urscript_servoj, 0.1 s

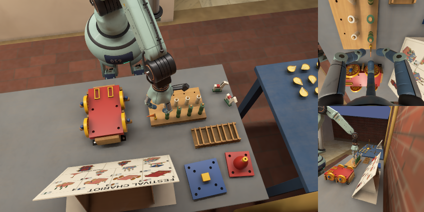R joints -19 21 105 -4 47 52, 435 157 152, 0 0 -100, 86 -50 0, 30, tips 0 -23 147, 20 11 147, -20 11 147. Torso joints 261. Base. Camera 854 90 968, -45 7 -89, 16 99 -1
servoj([-0.3365, 0.3629, 1.8263, -0.0636, 0.8132, 0.9045])
rq_move(202)
set_thumb([0.000, -0.023, 0.147])
set_index([0.020, 0.011, 0.147])
set_middle([-0.020, 0.011, 0.147])
set_torso([0.261])
set_base([0.000, 0.000, 0.0000])

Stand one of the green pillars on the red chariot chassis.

servoj([-0.3884, 0.4020, 1.7973, -0.0739, 0.8100, 0.9642])
rq_move(201)
